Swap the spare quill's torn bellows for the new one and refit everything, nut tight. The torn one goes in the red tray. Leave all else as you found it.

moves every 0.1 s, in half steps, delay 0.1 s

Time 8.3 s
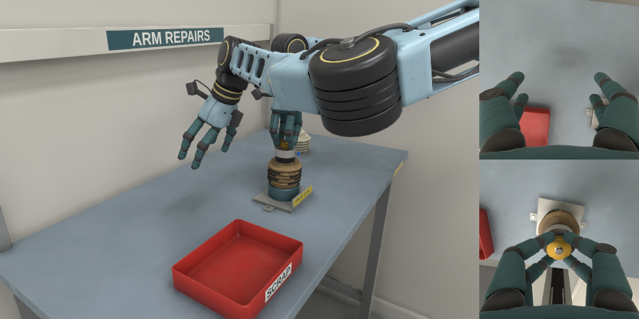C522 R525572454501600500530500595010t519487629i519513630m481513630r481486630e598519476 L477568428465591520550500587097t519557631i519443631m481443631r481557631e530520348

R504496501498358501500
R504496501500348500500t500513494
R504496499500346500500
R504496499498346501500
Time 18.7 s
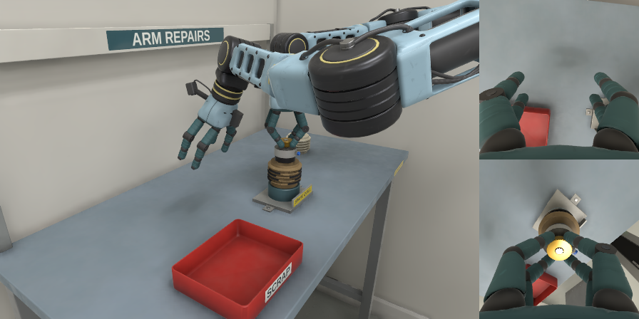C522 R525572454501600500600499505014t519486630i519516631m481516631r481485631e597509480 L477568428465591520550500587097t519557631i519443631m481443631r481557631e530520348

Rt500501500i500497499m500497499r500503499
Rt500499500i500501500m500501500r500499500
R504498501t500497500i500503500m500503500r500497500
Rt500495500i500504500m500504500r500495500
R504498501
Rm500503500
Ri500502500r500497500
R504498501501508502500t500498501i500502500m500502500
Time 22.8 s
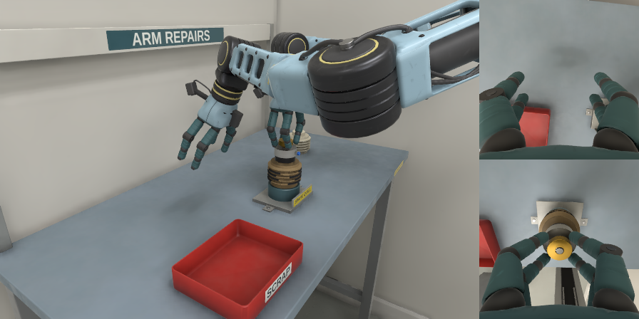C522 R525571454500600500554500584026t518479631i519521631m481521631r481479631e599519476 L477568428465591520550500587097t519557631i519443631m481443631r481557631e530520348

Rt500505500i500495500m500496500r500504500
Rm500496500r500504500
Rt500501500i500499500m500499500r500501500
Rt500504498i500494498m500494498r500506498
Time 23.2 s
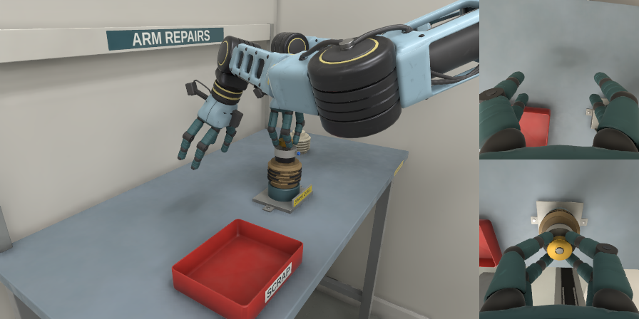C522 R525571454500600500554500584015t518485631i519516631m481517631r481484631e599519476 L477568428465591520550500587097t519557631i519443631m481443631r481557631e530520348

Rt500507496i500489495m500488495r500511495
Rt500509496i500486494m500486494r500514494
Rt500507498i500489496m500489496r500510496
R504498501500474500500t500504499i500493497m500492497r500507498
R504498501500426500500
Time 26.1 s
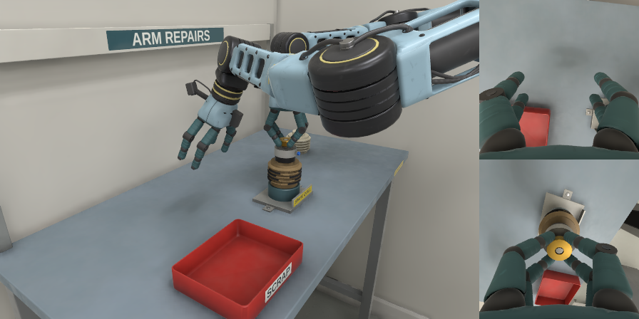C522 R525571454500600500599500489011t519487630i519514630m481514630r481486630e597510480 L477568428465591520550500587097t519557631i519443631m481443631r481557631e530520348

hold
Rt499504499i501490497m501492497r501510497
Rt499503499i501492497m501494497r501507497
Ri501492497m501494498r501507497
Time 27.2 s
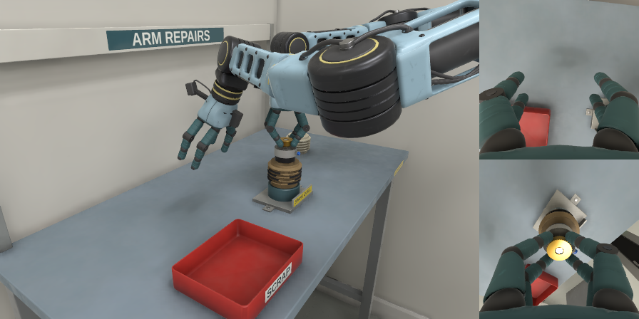C522 R525571454500600500600500504018t519483630i519517630m481518630r481483630e597510480 L477568428465591520550500587097t519557631i519443631m481443631r481557631e530520348

Rt500498500i500502500r500498500
R504498499500508500500t500498500i500502500m500501500r500498500
R504498499500548500500m500502500r500498500e498498494
R504498499500596500500t500498501m500502501
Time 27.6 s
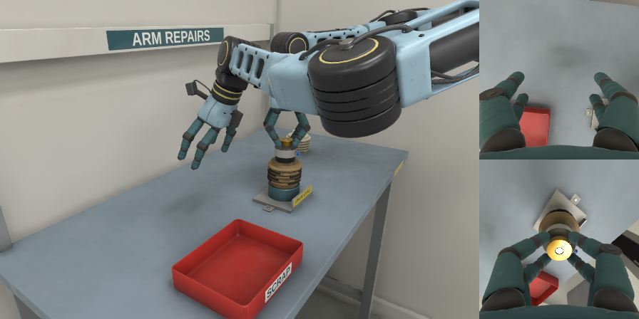C522 R525571454501600500600499497025t519479630i519521631m481521630r481479631e597510480 L477568428465591520550500587097t519557631i519443631m481443631r481557631e530520348

R502498501500632500500
R502498501500648500500e501500496
R504498501500652500500
R504498501500652500500
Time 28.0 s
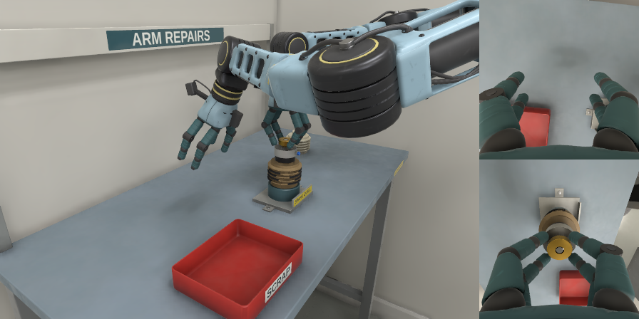C522 R525571454500600500568500426027t519478631i519521631m481522631r481479631e597510480 L477568428465591520550500587097t519557631i519443631m481443631r481557631e530520348

R504498501500652500500
R504500501500654500500
R504498501502654499500
R504498499502654499500r500499501e500502492
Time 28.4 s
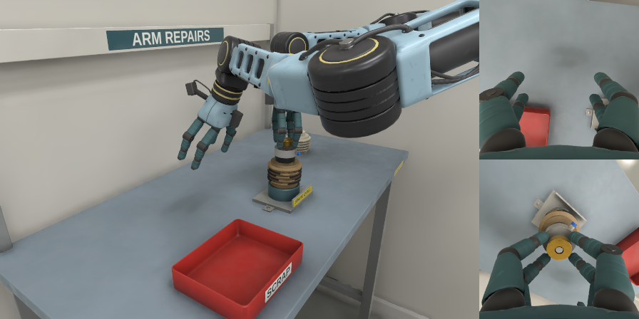C522 R525571454500600500486500401027t519478631i519521631m481522631r481479631e597512480 L477568428465591520550500587097t519557631i519443631m481443631r481557631e530520348

R504498499500654500500
R504498501500654500500
R504500501500654500500
R504500501500652500500
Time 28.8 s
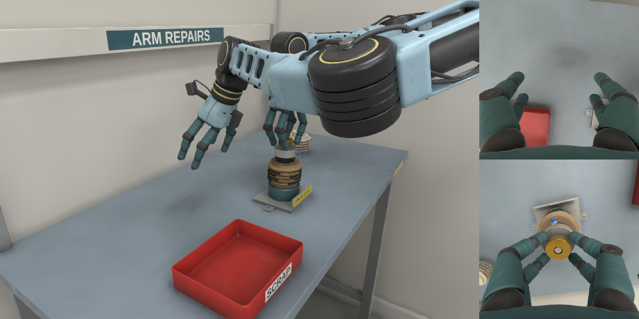C522 R525571454501600500414500449027t519478631i519521631m481522631r481478631e597513479 L477568428465591520550500587097t519557631i519443631m481443631r481557631e530520348

R504498501500652500500
R504498501500652500500e500506494
R504498501502654499500
R504498501502654499500
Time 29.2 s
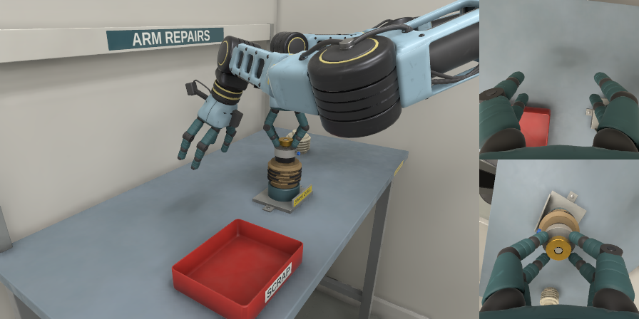C522 R525571454501600500406501534027t519478631i519521631m481522631r481478632e598515478 L477568428465591520550500587097t519557631i519443631m481443631r481557631e530520348

R504500499502654501500
R504500501501654502500
R504498501501654502500e501508496
R504498501500652500500
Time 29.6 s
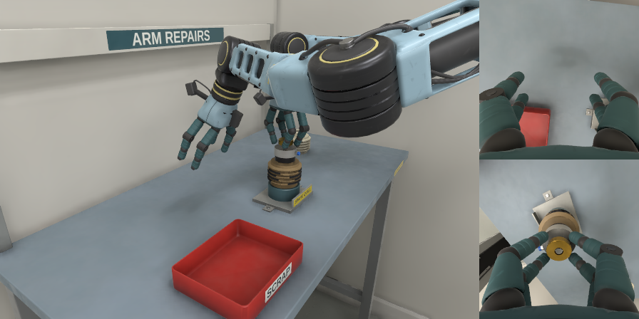C522 R525571454500600500457500590027t519478631i519521631m481522631r481478632e598516477 L477568428465591520550500587097t519557631i519443631m481443631r481557631e530520348

R504498501500652500500
R504498499500644500500
R504500499502604499500
R504500499502558499500
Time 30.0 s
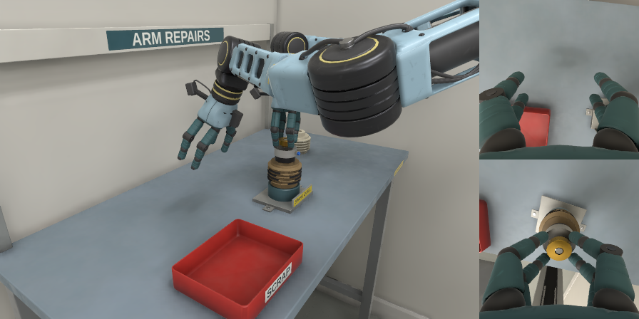C522 R525571454500600499546500589027t519478631i519521631m481522631r481478632e599519476 L477568428465591520550500587097t519557631i519443631m481443631r481557631e530520348

R504498501
R504498501
hold
hold
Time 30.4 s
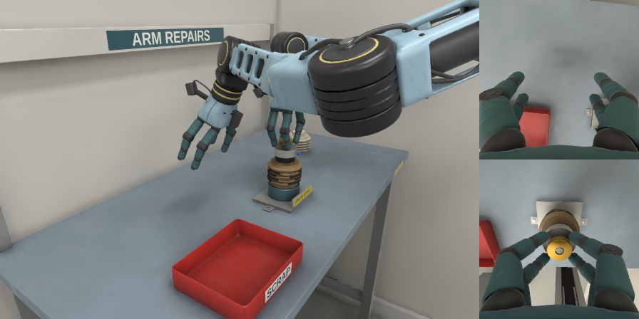C522 R525571454501600500555500584027t519478631i519521631m481522631r481478632e599519475 L477568428465591520550500587097t519557631i519443631m481443631r481557631e530520348

Rt500506500i500496501m500494500r500506500
hold
Rt500506500m500494500r500506500
Rt500505500i500494500m500495500r500505500
Rt500503499i500495498m500495498r500505498
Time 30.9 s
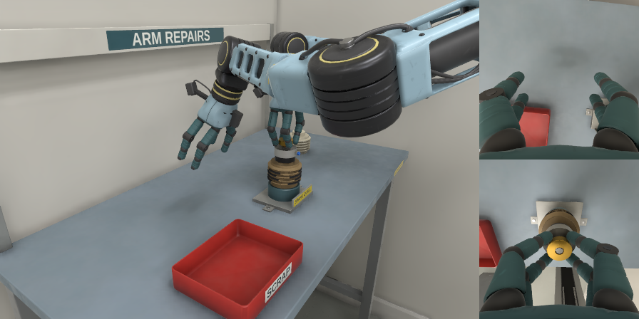C522 R525571454501600500554500584017t519484631i519517632m481517632r481483632e598519475 L477568428465591520550500587097t519557631i519443631m481443631r481557631e530520348

Rt500505497i500491496m500490496r500509496
R504498501500472500500t500506497i500491496m500489495r500510495
R504498501498426501500i500493497m500490496r500509496e498488507
R504496501498382501500
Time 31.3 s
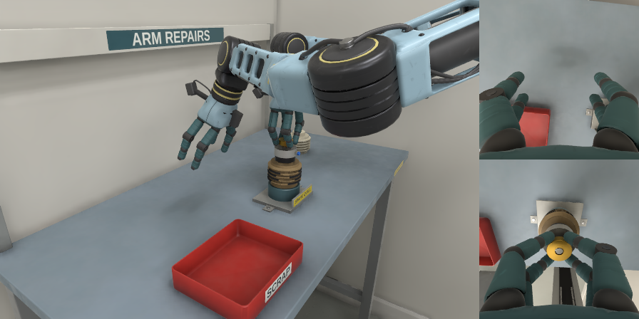C522 R525571454501600500541500591011t519487630i519514630m481515630r481486630e598518476 L477568428465591520550500587097t519557631i519443631m481443631r481557631e530520348

R504496501499358502500i500493498r500509497
R504496501500350500500t499505498i500491497m500489496r500511496
R504496501500348500500t499506498i500490496m500488495r500512496
R502496501500346500500i500489496m500487495r500513495
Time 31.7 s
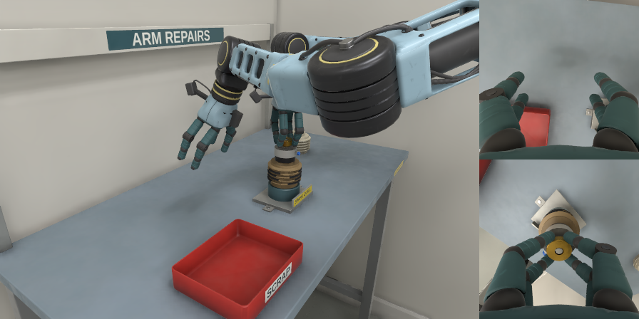C522 R525571454501600500460500592011t519487630i519514630m481515630r481486630e598517477 L477568428465591520550500587097t519557631i519443631m481443631r481557631e530520348

R504496501498346501500e493482504
R504496501498346501500i500490496
R504496501498346501500t499507497
R504496501498346501500
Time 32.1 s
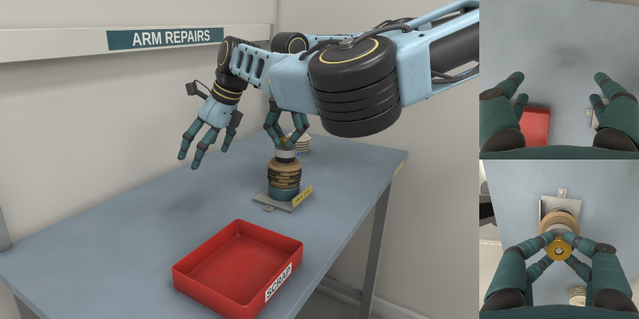C522 R525571454500600500407500537011t519486630i519513630m481514630r481486630e598515478 L477568428465591520550500587097t519557631i519443631m481443631r481557631e530520348

R502496501500346500500
R502496501500348500500
R502496501500348500500
R502496501500346500500e496484499
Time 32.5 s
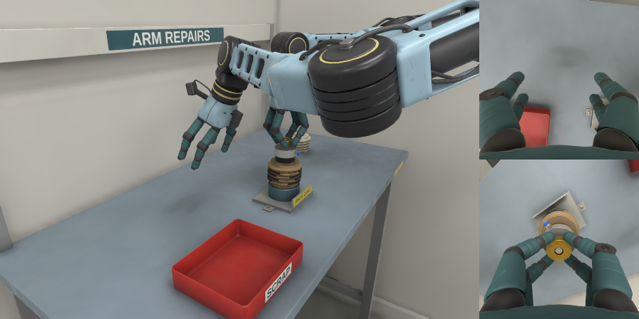C522 R525571454500600500412500452011t519487630i519513630m481514630r481486630e598514479 L477568428465591520550500587097t519557631i519443631m481443631r481557631e530520348

R502498501500346500500
R502496501498346501500
R502496501498346501500
R502496501500346500500
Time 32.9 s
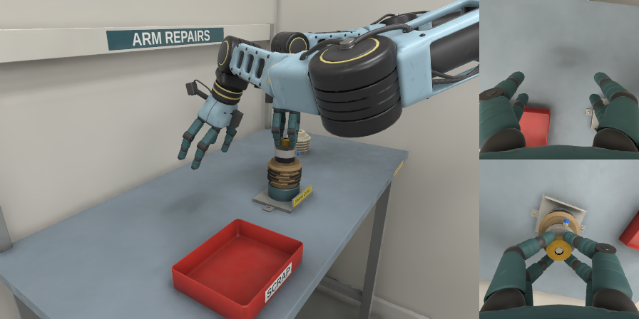C522 R525571454500600500482500402011t519487630i519513630m481514630r481486630e597512480 L477568428465591520550500587097t519557631i519443631m481443631r481557631e530520348

R502496501500346500500
R502496499500348500500e497484497
R502496499500348500500
R502496499498346501500
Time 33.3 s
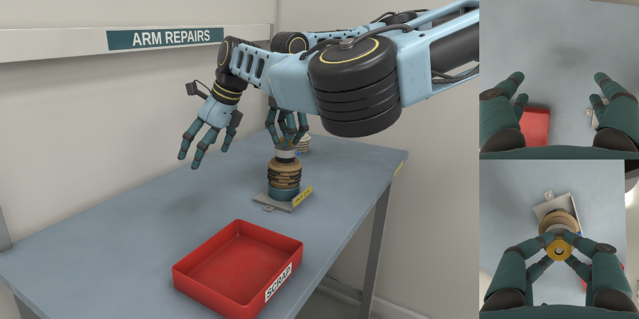C522 R525571454501600500573500432011t519487630i519514630m481514630r481486630e597510480 L477568428465591520550500587097t519557631i519443631m481443631r481557631e530520348

R502498499498346501500
R502498499498372501500
R504498499501420502500
hold
